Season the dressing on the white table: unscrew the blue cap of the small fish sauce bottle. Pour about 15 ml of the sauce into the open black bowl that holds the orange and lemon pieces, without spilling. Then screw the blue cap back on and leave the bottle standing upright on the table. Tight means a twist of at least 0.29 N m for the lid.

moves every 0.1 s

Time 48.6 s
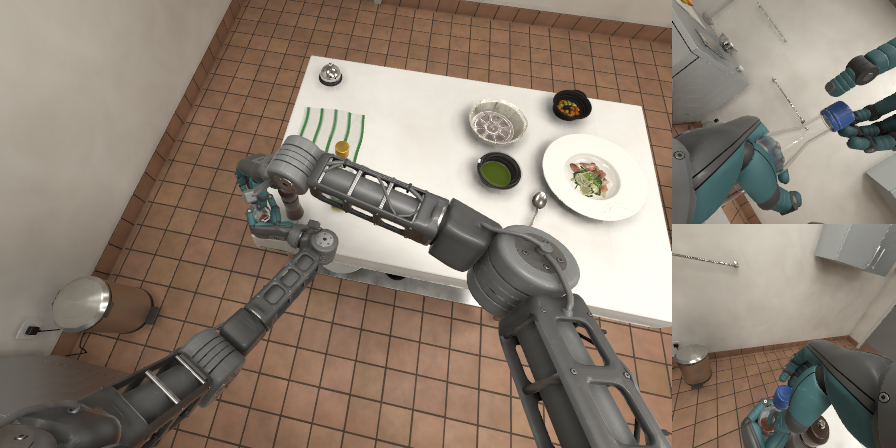C569 R453643321475595480440501580045t515517624i521576625m504577625r488577622e559592267 L447671331454498589589500546001t515487624i520472597m506470590r491472587e443640236 E511569

R500479500e500478500 L500479500e500478500
R500479500e499478500 L500479500e500478500
R500478500e499478500 L500478500e500478500
R500479500e499478500 L500478500e500478500
R500479500e499478500 L500479500e500478500
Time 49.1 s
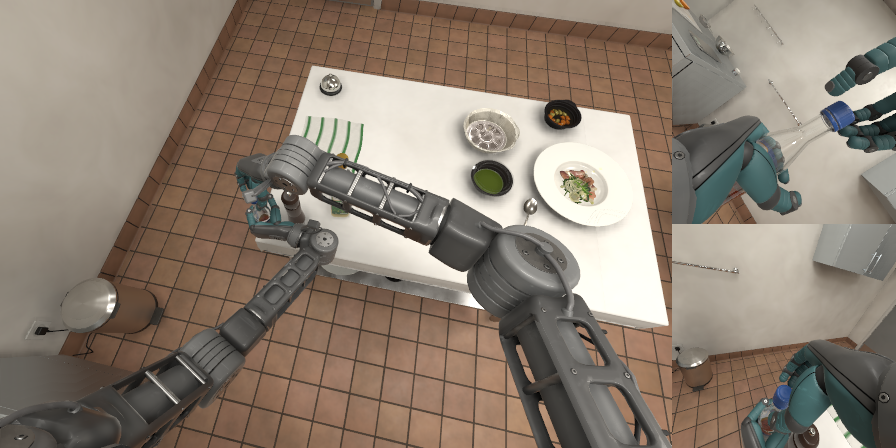C569 R453643321475595480440501580045t515517624i521576625m504577625r488577622e560593267 L447671331453498588589500547001t515487624i520472597m506470590r491472587e443641236 E511569

R500479500e499478500 L500478500e500478500
R499478500e499478500 L500478501e500478500
R500479500e499479500 L500479500e500478500
R500478500e500478500 L500479500e500478499
R500478500e500478500 L500478500e500478499
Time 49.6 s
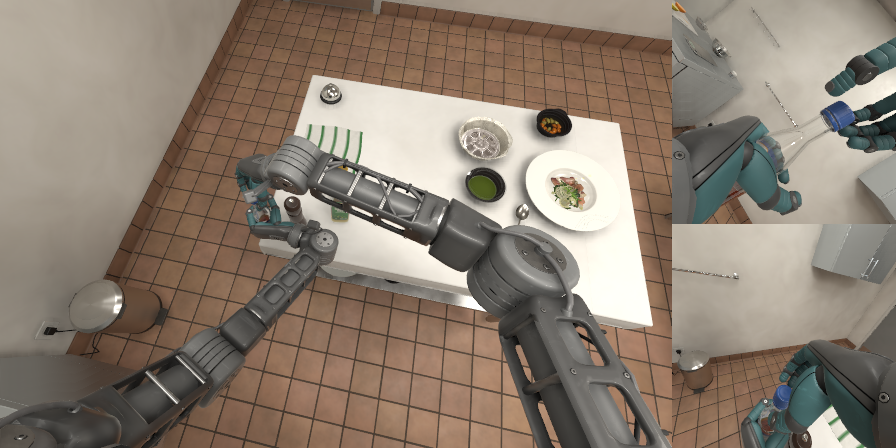C569 R453643321475595480440501580045t515517624i521576625m504577625r488577622e559593267 L447671331453498589589500547001t515487624i520472597m506470590r491472587e443641236 E511569

R500478500e500478500 L500478500e500478500
R500479500e500478500 L500478500e500478500
R500480500e499479500 L500480500e500478500
R500484501e499481499 L500484501e502478502
R500490500e499487499 L500490500e502483502
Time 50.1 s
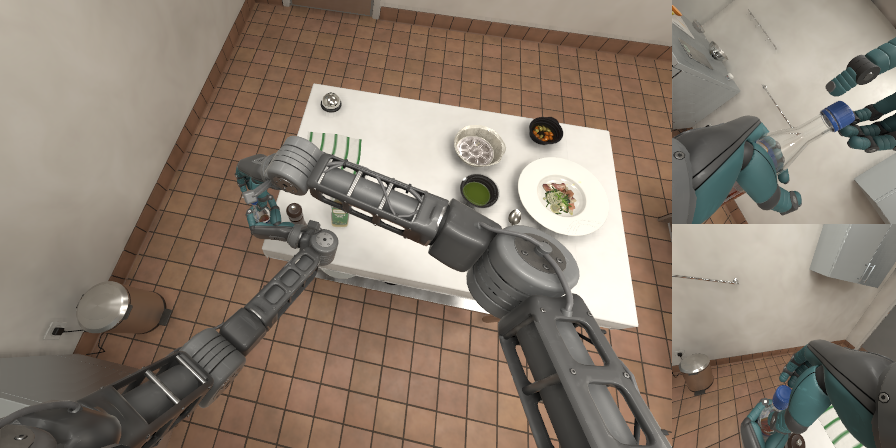C569 R453644321475595480440501580045t515517624i521576625m504577625r488577622e559593267 L447672331453498589589500547001t515487624i520472597m506470590r491472587e443641236 E511569

L501495500
L500499500
hold
hold
hold
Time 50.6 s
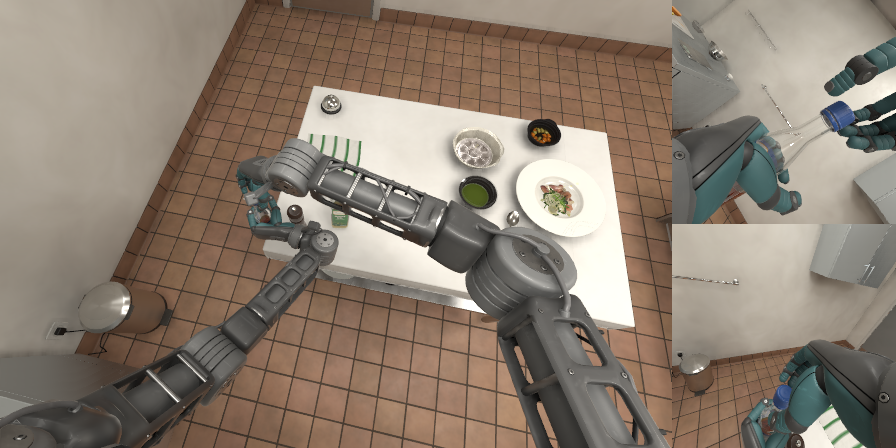C569 R453645321475595480440501580045t515517624i521576625m504577625r488577622e559594267 L447673331453498588588500547001t515487624i520472597m506470590r491472587e444641237 E511569

R502487502t500498500i500503500m500503500r500503500 L504494498499502500500
R504473503500501500500 L509488496499505500500
R510462501500504501500t500498500 L515482494500507499500
R515461497500509503500 L517479493500508499500
R521470493501513504500 L520479492500509500500
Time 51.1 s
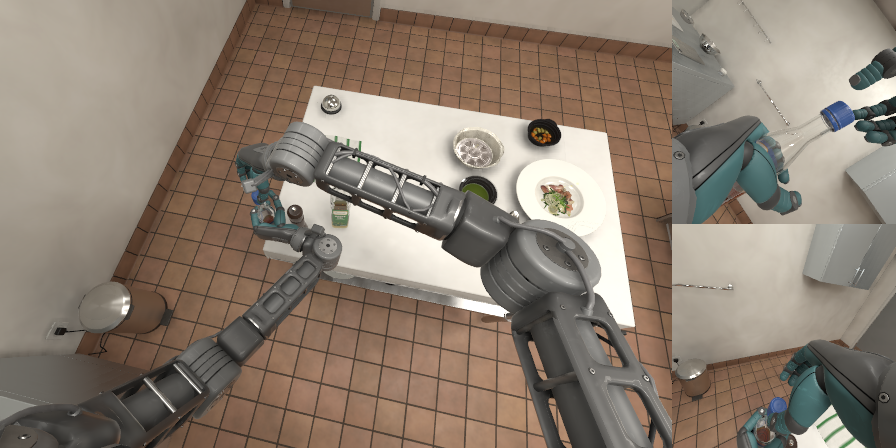C569 R456632321472594482445500584049t515515624i521579625m504579625r488580622e565590268 L452666329461499592592499539001t515487624i520472597m506470590r491472587e441643231 E511569

R522483489501516505500e532499494 L521482492500510500500
R523494486501518505500 L522487492500511500500
R522497485501518506500 L522490492500511500500
R521498485501518506500 L522493491501511500500e492502492
R521498485501518506500 L522494491501510500500e492502493
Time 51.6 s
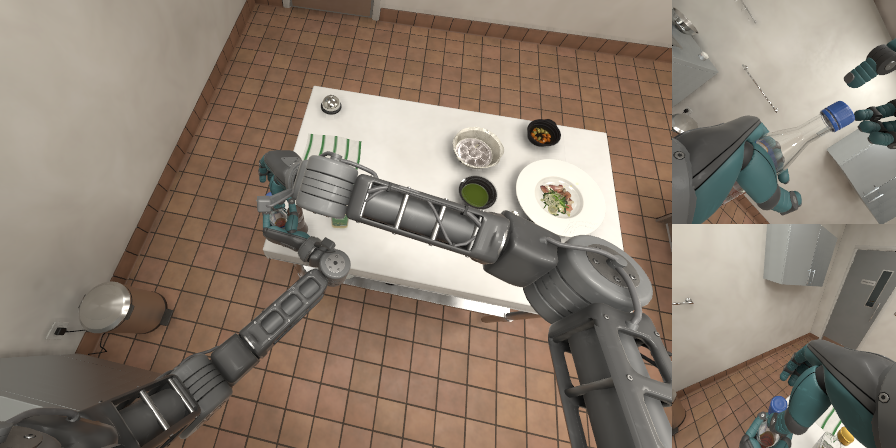C569 R467627315460591495473494596050t515515624i521579625m504580625r488580622e580593263 L464660325479498598598499521001t515487624i520472597m506470590r491472587e437644224 E511569

R521498486501518505500 L522496492500511500500
R522499486501518505500 L522496492500511500500
R522499486501518506500e516513486 L522496492500511500500
R521499485501517506500 L522496492500510500500
R521499485501517505500 L522496492500511500500
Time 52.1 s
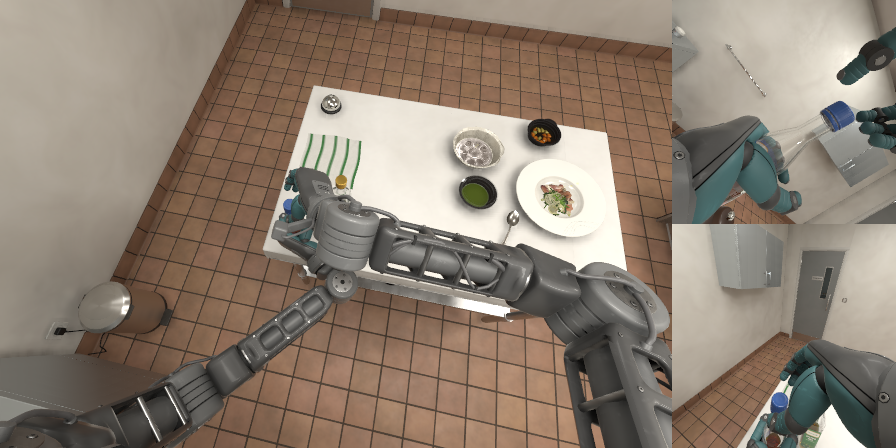C569 R478626309451587511506490599050t515515624i521579625m504580625r488580622e589600256 L476658321497498600600499503001t515487624i520472597m506470590r491472587e435644221 E511569

R520499485501518505500 L521496492500511500500
R521499485501518505500 L521497492500511500500
R521498485501518506500 L522496492500511499500e495499499
R521498486501518506500 L522496492500511500500e494499500
R520499486501518506500 L522495493500511500500e495499500
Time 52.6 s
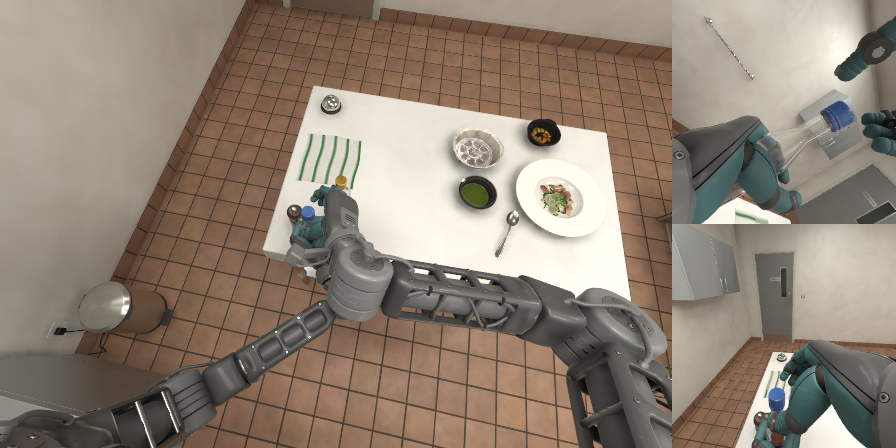C569 R489625302449581529537491592050t515515624i521579625m504580625r488580622e592608248 L488656317516497599599498484001t515487624i520472597m506470590r491472587e432644219 E511569

R520499485501518505500 L522496493500510500500e496500499
R520499485501518505500 L523496492499511500500
R520499485501518505500e500510491 L522496492500511500500
R520499486501518505500e500509492 L521496492500511500500
R520499486501518505500 L522496493500511500500
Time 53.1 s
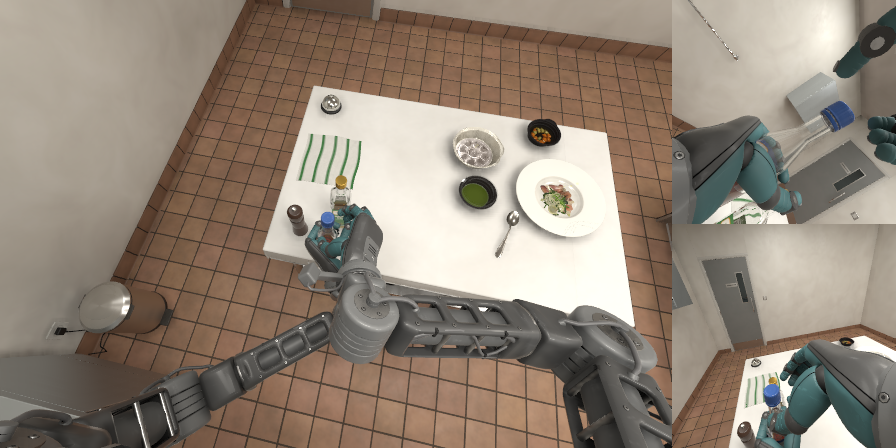C569 R499624295452576544563494578050t515515624i521579625m504580625r488580622e593614243 L499654313533497594594499467001t515487624i520472597m506470590r491472587e430644219 E511569

R519499486501517505500 L521496493500510500500
R516499487501515505500 L519497494500509499500
R513499490501512504500 L516498495500507500500
R509500494500509502500 L511498497499506500500
R507500496500506501500 L508498498499504500500
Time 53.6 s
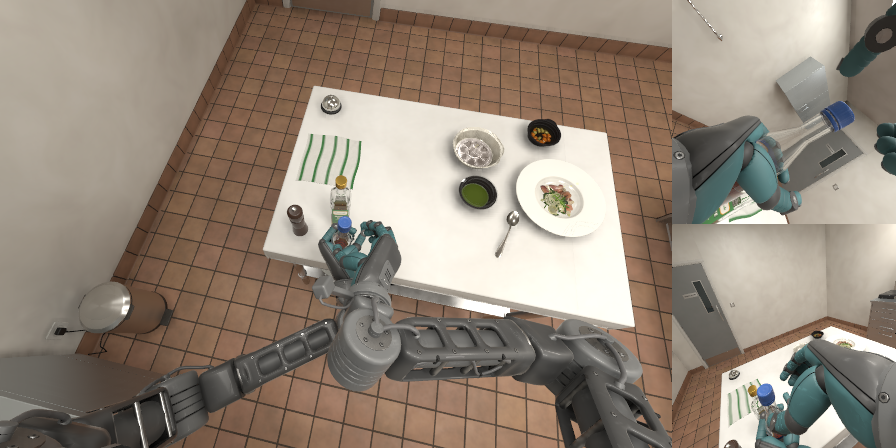C569 R508624290460571558582499558050t515515624i521579625m504580625r488580622e592619238 L509653309548496588588498452001t515487624i520472597m506470590r491472587e429644219 E511569

R504499498500503501500
hold
R500500500 L500500500
hold
hold
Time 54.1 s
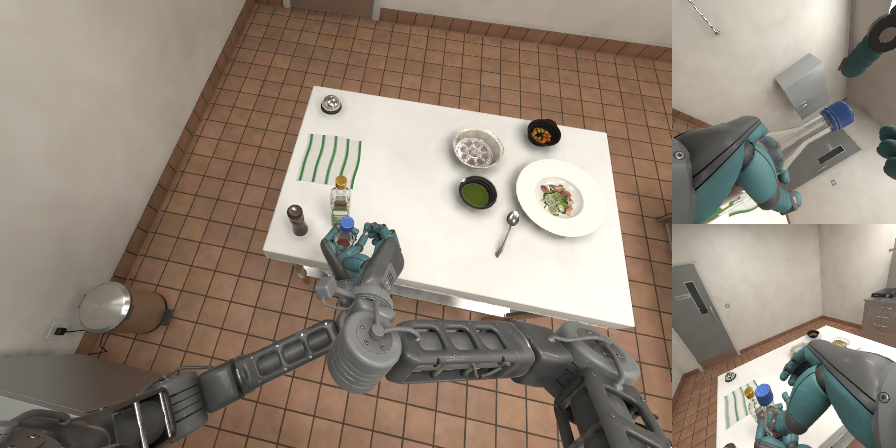C569 R509624289461571559583500555050t515515624i521579625m504580625r488580622e592619238 L510652309549497587587498451001t515487624i520472597m506470590r491472587e429644219 E511569

hold
R499500501
R499499502
hold
hold
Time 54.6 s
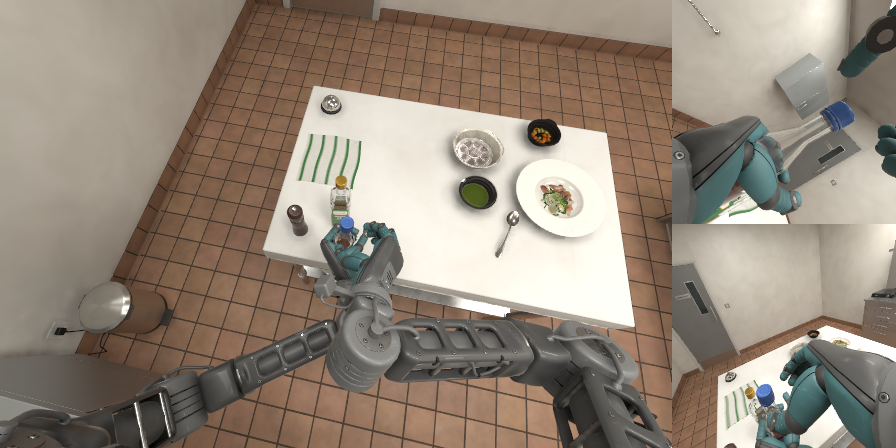C569 R509623289461571559583500556050t515515624i521579625m504580625r488580622e591619238 L510652309549497587587498451001t515487624i520472597m506470590r491472587e429644219 E511569

hold
B500500499
B502500495
B504500490
B507500484
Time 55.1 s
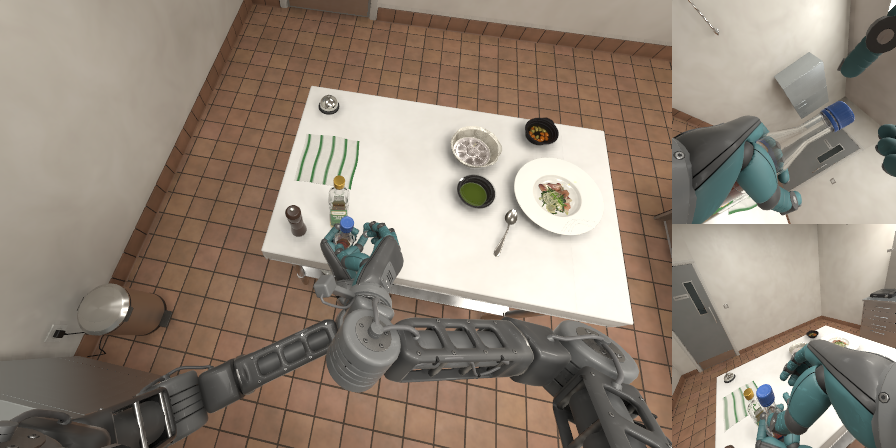C569 R509623289461571559583500556050t515515624i521579625m504580625r488580622e591619238 L510653309549497587587498451001t515487624i520472597m506470590r491472587e429644219 E511569

B509500479
B511500474
B514500468
B517501463
B521502458
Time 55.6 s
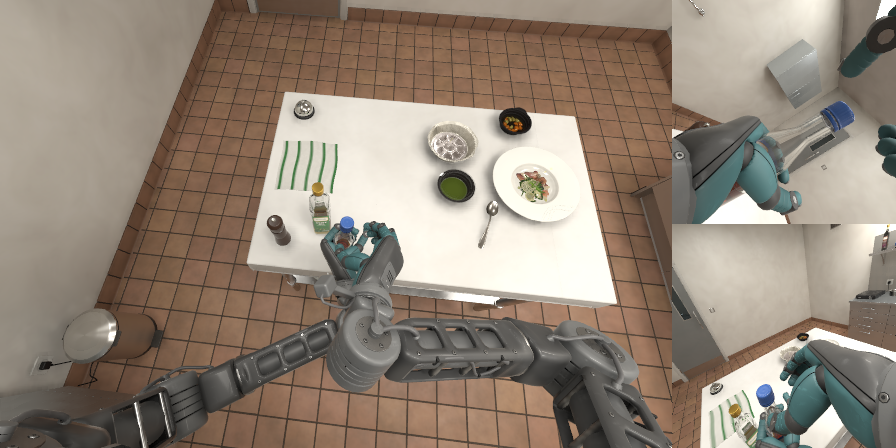C569 R509623289461571559583500556050t515515624i521579625m504580625r488580622e591619238 L510653309549497587587498451001t515487624i520472597m506470590r491472587e429644219 E511569

R500500500 B524502453
B527503448
B531506444
B535508439
B539509435
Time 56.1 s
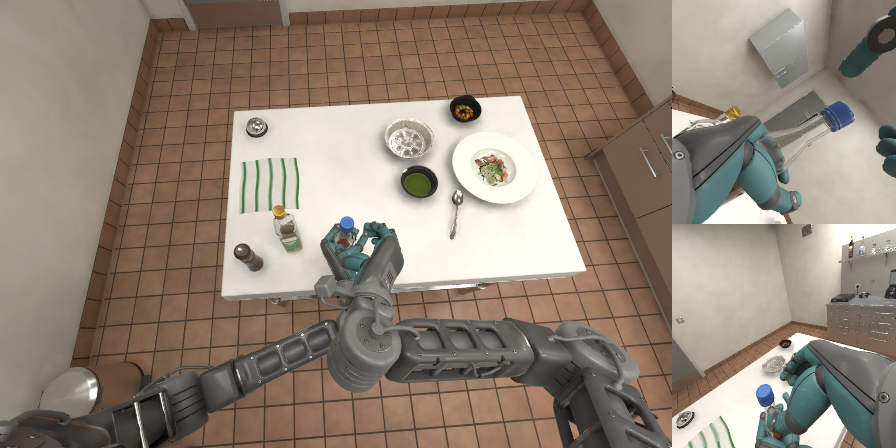C569 R509623289461571559583500556050t515515624i521579625m504580625r488580622e591619238 L510653309549497587587498451001t515487624i520472597m506470590r491472587e429644219 E511569

L501499500 B542512431
B545516428
B549520425
B552525422
B554530419
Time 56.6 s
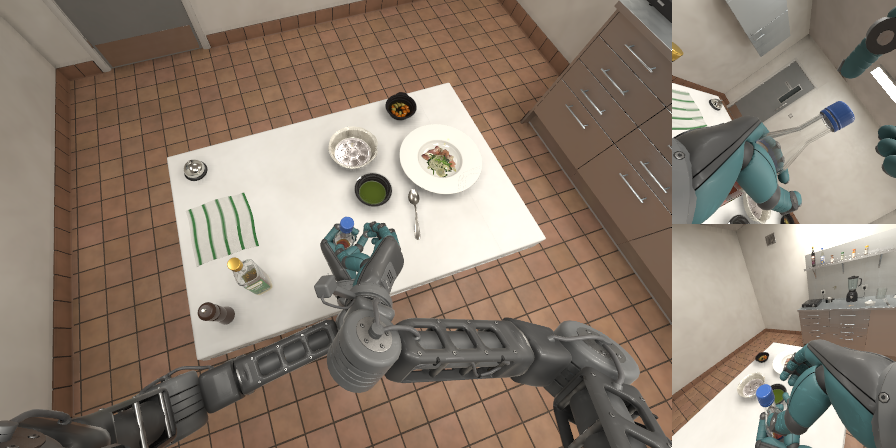C569 R509623289461571559583500556050t515515624i521579625m504580625r488580622e591619238 L510652309549497587587498451001t515487624i520472597m506470590r491472587e429644219 E511569

B555534416
B556539414
B557544412
B556550410
B554555409
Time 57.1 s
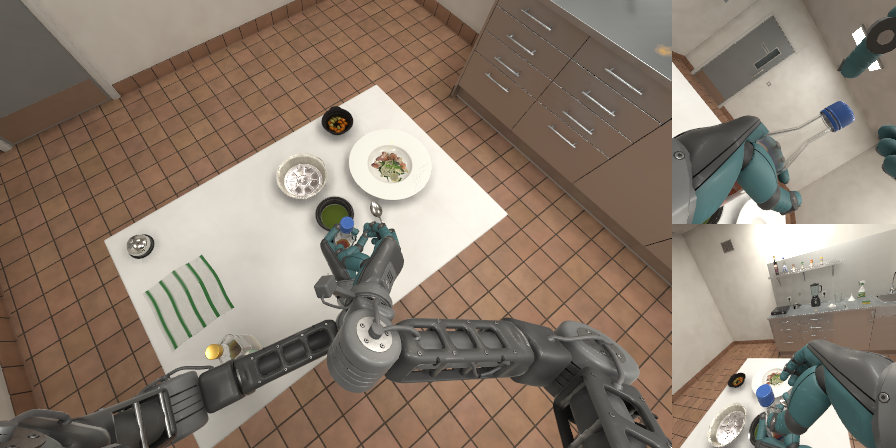C569 R509623289461571559583500556050t515515624i521579625m504580625r488580622e591619238 L510652309549496587587498451001t515487624i520472597m506470590r491472587e429644219 E511569

B551560408
B548564408
B544567408
B540569408
B534571408
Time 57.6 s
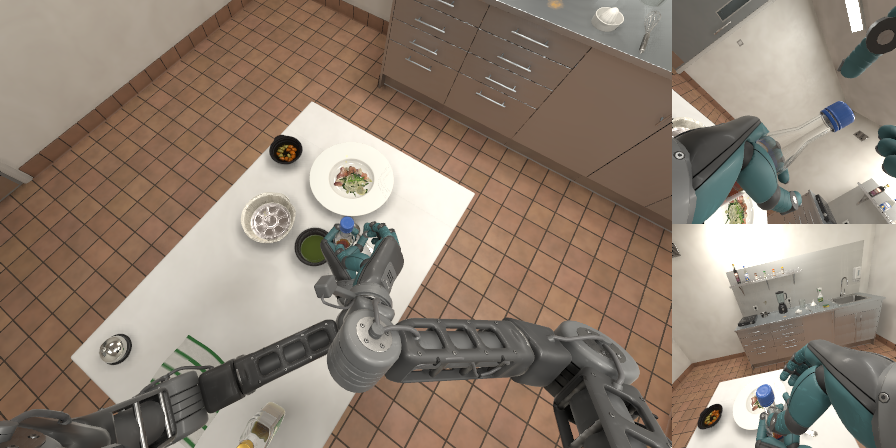C569 R509623289461571559583500556050t515515624i521579625m504580625r488580622e591619238 L510652309549496587587498451001t515487624i520472597m506470590r491472587e429644219 E511569

B529572409
B524572410
B518571412
B513569413
B509566416
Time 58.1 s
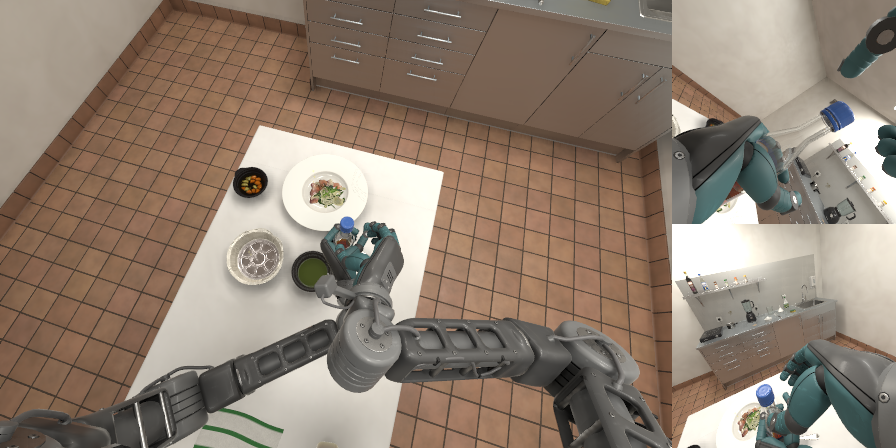C569 R509623289461571559583500556050t515515624i521579625m504580625r488580622e589619236 L510652309549497587587498451001t515487624i520472597m506470590r491472587e427644222 E511569

B504563418
B500559421
B497554423
B494550427
B492545431
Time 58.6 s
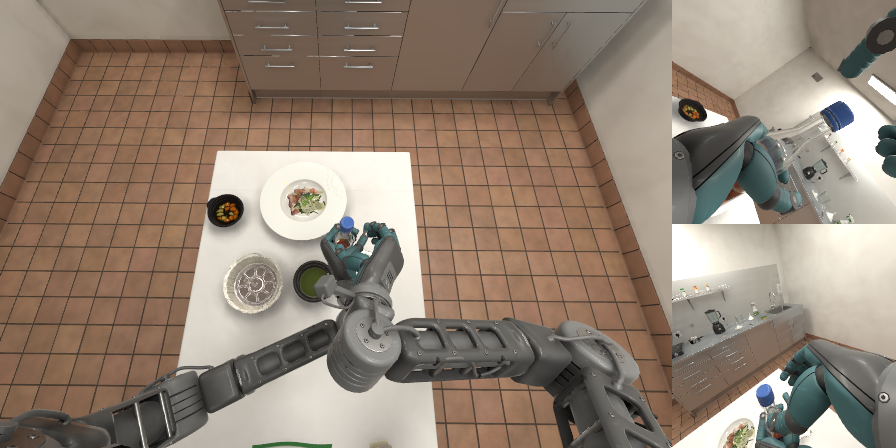C569 R509623289461571559583500556050t515515624i521579625m504580625r488580622e590619235 L510652309549496587587498451001t515487624i520472597m506470590r491472587e427644220 E511569

B492541434
B491536438
B489532442
B489527447
B491524452
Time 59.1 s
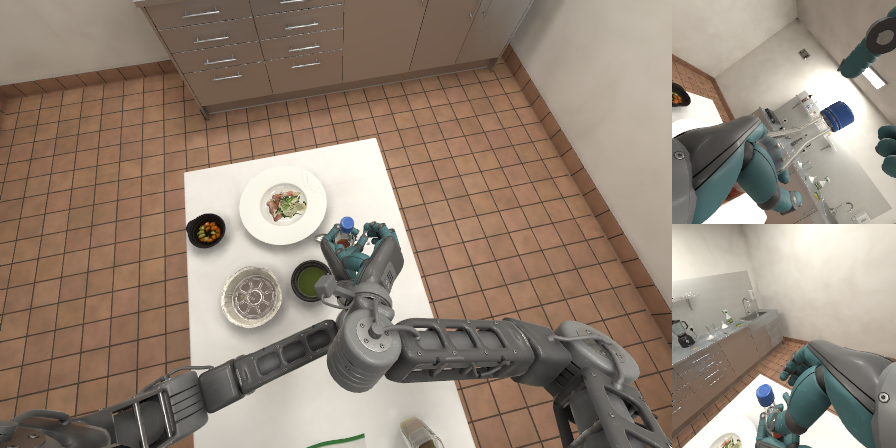C569 R509623289461571558583500556050t515515624i521579625m504580625r488580622e591619238 L510653309549497587587498451001t515487624i520472597m506470590r491472587e429644219 E511569

B491520457
B491517462
B493514467
B494511472
B495508477
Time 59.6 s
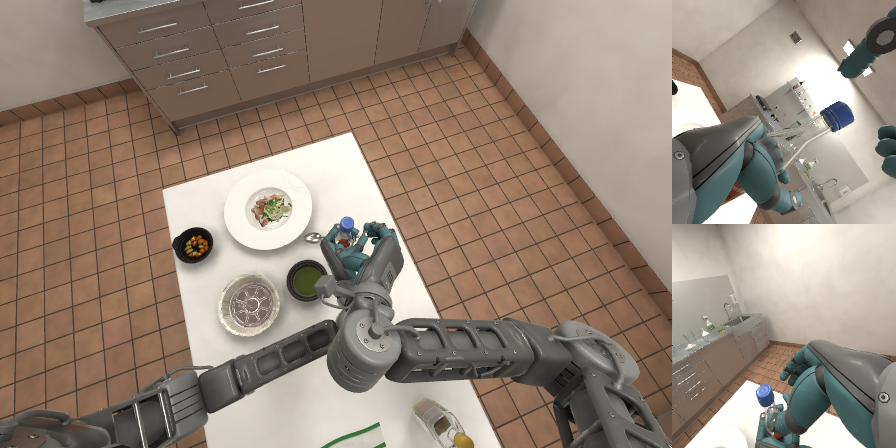C568 R509623290461571559583500556050t515515624i521579625m504580625r488580622e591619238 L510652309549497587587498451001t515487624i520472597m506470590r491472587e429644219 E511569

B496506483
B497504489
B498502494
hold
hold
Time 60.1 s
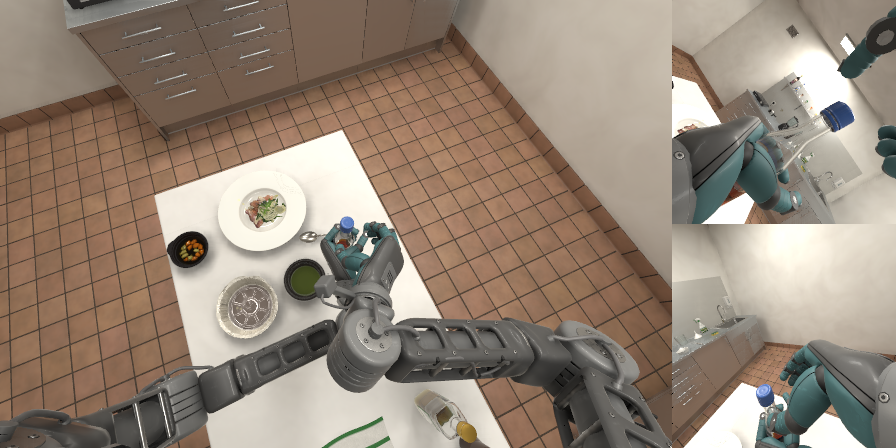C569 R509623289461571559583500556050t515515624i521579625m504580625r488580622e591619238 L510652309549497587587498451001t515487624i520472597m506470590r491472587e429644219 E511569

hold
R500500501t500502500i500499500m500499500r500499500
R499501505500500501500t500505500i500495500m500495500r500495500
R497503510499500502500t500505500
R496505516499500502500i500496500m500495500r500495500
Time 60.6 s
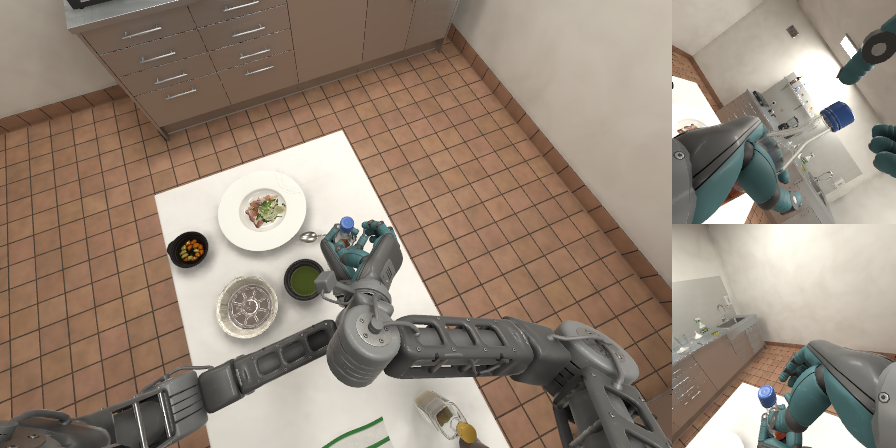C569 R508624291460571558583501556042t515518624i521575625m504576625r488576622e591619238 L510652309549497587587498451001t515487624i520472597m506470590r491472587e429644219 E511569

R495506518499500502500t500508499i500496500m500498500
R495506515499500502500t500501500i500499500
R495506510t500508499i500495499m500497499
R496506506t500497501i500501500m500499500
R497504503
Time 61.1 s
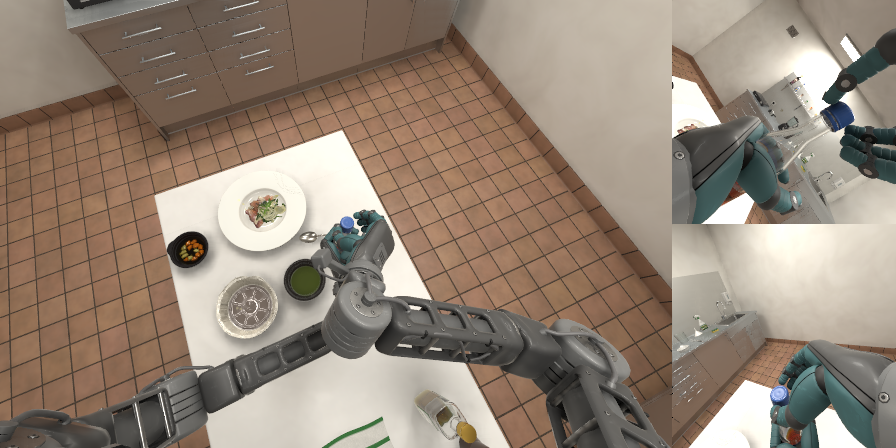C569 R506627298458570557583504555032t515524624i521571625m504572625r488574622e589620239 L510652309549497587587498451001t515487624i520472597m506470590r491472587e429644219 E511569

R499502502m500501501
Rt500498500
hold
hold
Rt500506500i500495500m500494500r500494500
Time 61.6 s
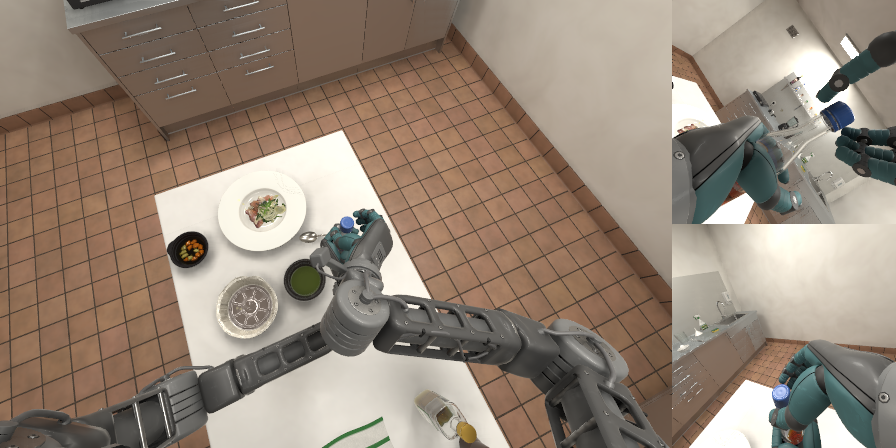C569 R505627298458570557583504555038t515520624i521573625m504573626r488574622e589620239 L510652309549497587587498451001t515487624i520472597m506470590r491472587e429644219 E511569

hold
Ri500495500m500494500r500494500
Rt500505500i500495500m500494500r500494500
Rt500504500i500495500m500494500r500494500
Rt500500499i500495500m500494500r500494500
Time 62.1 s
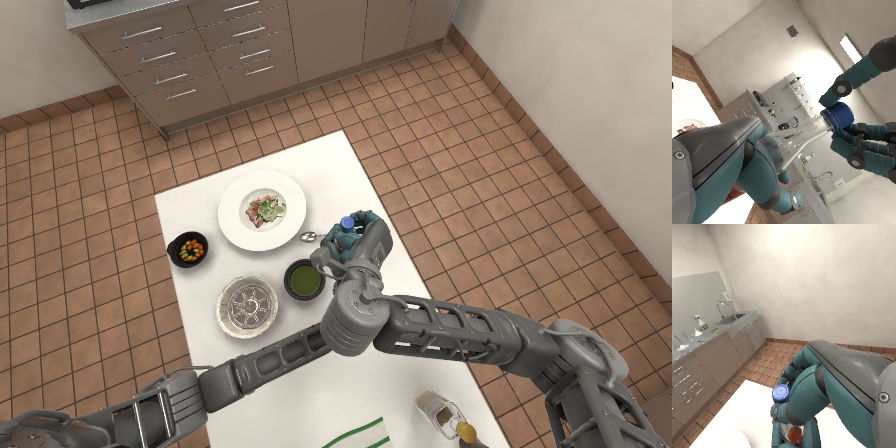C569 R505627298458570557583504555023t515526625i521565625m504564626r488563622e589620239 L510652309549497587587498451001t515487624i520472597m506470590r491472587e429644219 E511569

Ri500495500m500500499r500494500
Rt500509498i500497499m500497498
Rt502522494i500493497m500495497
Rt503532489i499487495m501491497
Rt503527491
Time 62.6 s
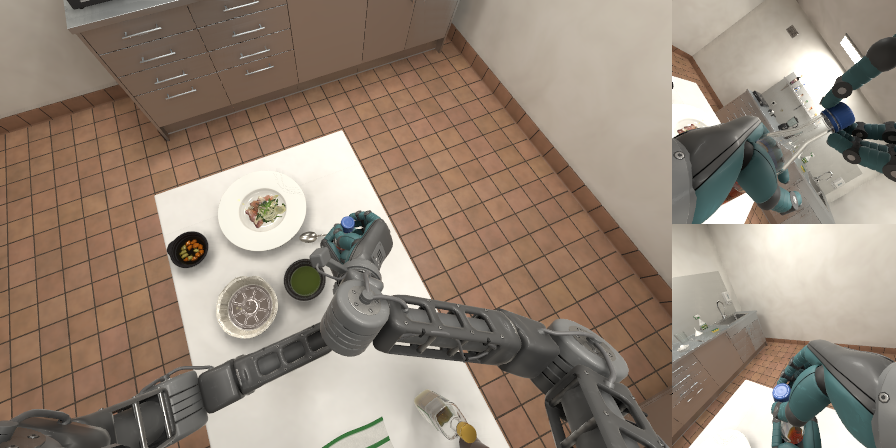C569 R505628298458570557583504555020t516530624i521564625m504564626r488558622e589620239 L510652309549497587587498451001t515487624i520472597m506470590r491472587e429644219 E511569

Rt502525491m501490496
hold
Ri500485495
hold
R501500500500498500500 L501500500500503500500
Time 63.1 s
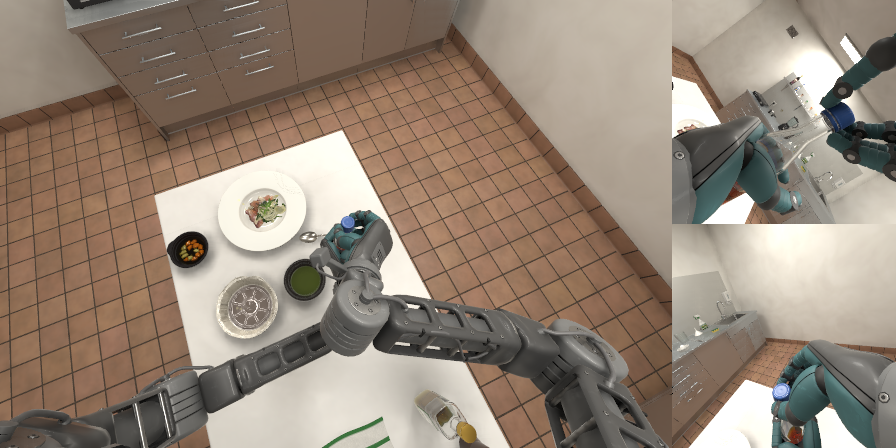C569 R505628298458570557583504556020t516530624i522564625m504564626r488558622e589620239 L510652309549497587587498451001t515487624i520472597m506470590r491472587e429644219 E511569

R501500500500493500500e513493498 L502500499499507500500
R502500501500488500500t502526491 L503500498499512500500
R502500502501484500500t502529489i498483494m501488496 L504500498499516499500
R502500502501481501500 L505500498499519499500
R502499502501480501500 L505499497499520500500
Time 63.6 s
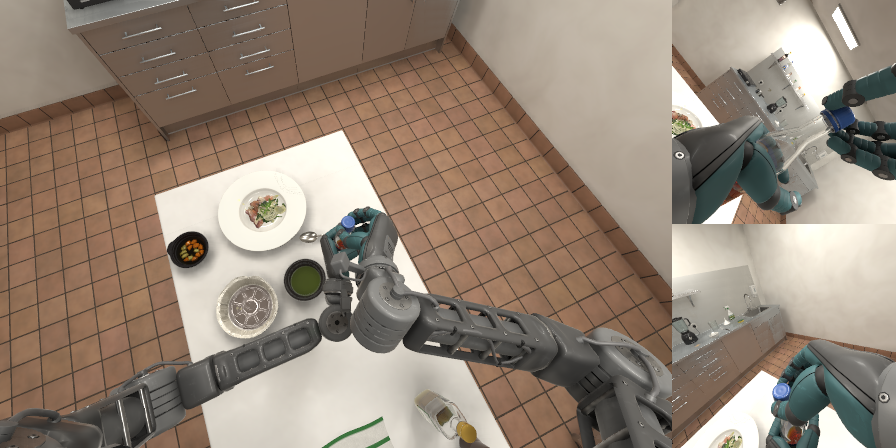C569 R506628299445570546567504574020t516530624i521564625m504564626r488558622e599616235 L513653307569497572572497431001t515487624i520472597m506470590r491472587e419643221 E511569

R503499502501480500500e531480489 L505499496499520500500
R502500502501480500500 L505499496499520500500
R502500502500480501500 L505500496499520499500
R501500502500480501500 L504499495499520499500e472488520
R501500502500480501500 L503499495499520500500
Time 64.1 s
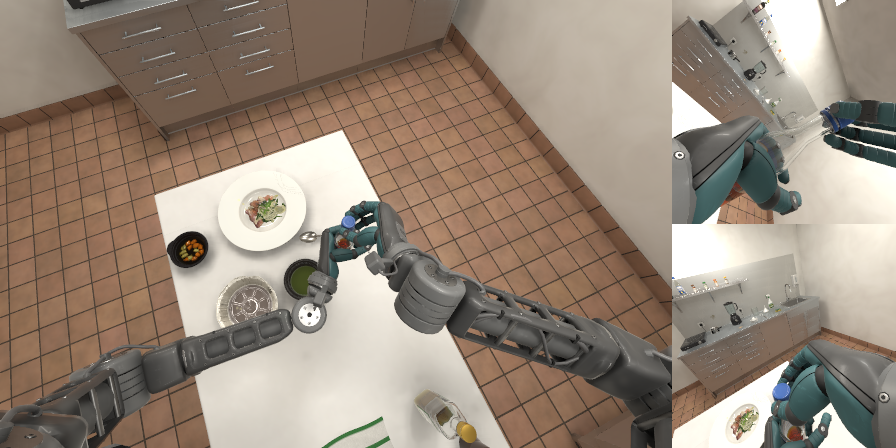C569 R506627299432569525537503593020t516530624i520564625m504564626r488558622e612606230 L517652304589497545544495411001t515487624i520472597m506470590r491472587e405638228 E511569

R501500503501480500500 L503499495500520500500
R502500503501481500500 L503499495500519500500
R501500503501481501500e513477500 L503499495499519500500
R501500503500480501500 L502499494499520500500
R501500503500480501500 L502499494500520500500
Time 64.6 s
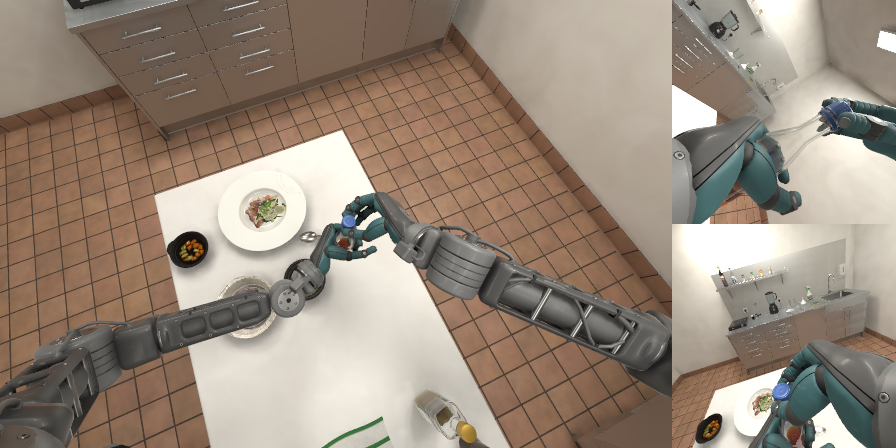C569 R506627299427568501503502600020t516530624i520564625m504564626r488558622e620595229 L518652299599496511511493401001t515487624i520472597m506470590r491472587e394631238 E511569

R500501503500480501500 L502499494500519501500
R500501503501481500500 L501499494500519501500
R500500503501480500500 L501499494500520500500
R500501503501480500500t500529489i500483494m500489495 L500499494500520500500
R500501504501481500500e494489514 L500499495500519501500
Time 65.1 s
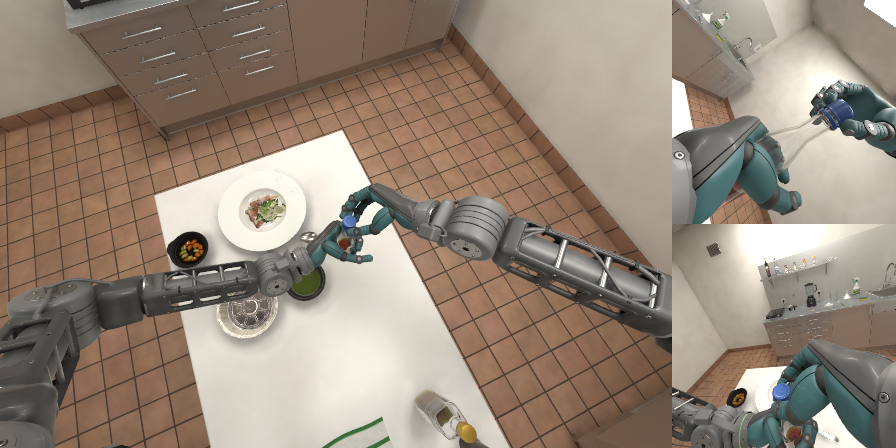C569 R506627299430568477469500595019t516529624i521564625m504563626r488558622e621582235 L519652295597495477477493403001t515487624i520471597m506470590r491472587e389620255 E511569

R499501504500481500500e492505510 L499499494500519501500
R498501503500480500500e489513510 L499499493500519500500
R498500503501479500500 L499498493500520500500
R498500502501479500500 L499498493500520500500
R498500502500479501500 L499498494500520500500
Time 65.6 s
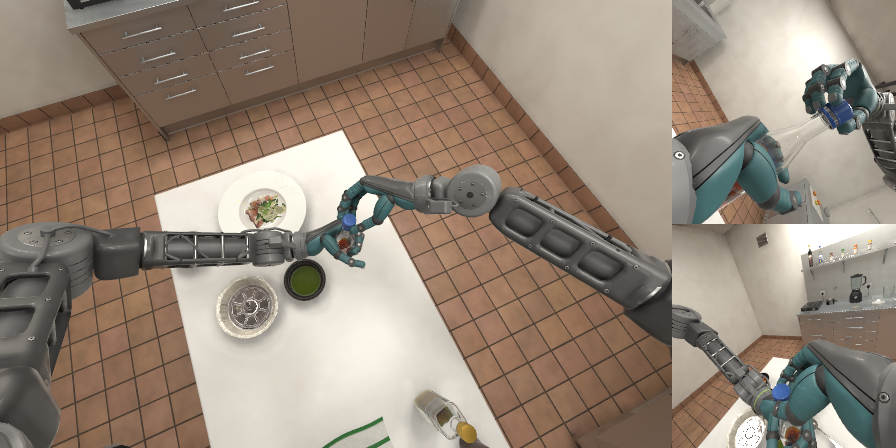C569 R506627300442568456439499579019t516529624i522563625m503563626r488558622e616587240 L517652291584494446446491417001t515487624i520471598m506470590r491472587e393605274 E511569

R498501501500480501500 L498498493501519500500
R498501501501480500500 L498499493501519500500
R497501501501479500500 L498499493501519500500
R497500502501479500500e477502521 L498498494501520500500
R497500502500480500500 L497498494501520500500
